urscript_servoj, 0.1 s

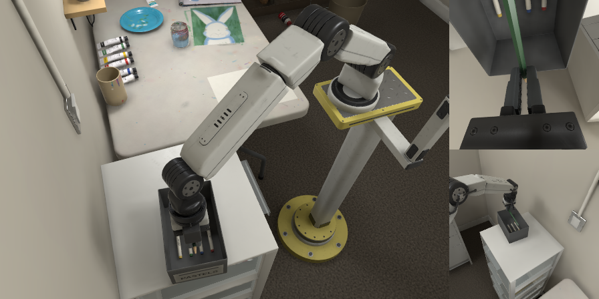R joints -23 50 69 13 56 -67, 645 264 137, 3 21 -98, -99 12 0, 7. Camera 670 530 815, -19 -56 -81, -95 32 0
servoj([-0.4001, 0.8705, 1.2041, 0.2232, 0.9698, -1.1667])
rq_move(230)

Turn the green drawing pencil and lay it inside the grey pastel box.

servoj([-0.4000, 0.8690, 1.2046, 0.2240, 0.9707, -1.1671])
rq_move(255)
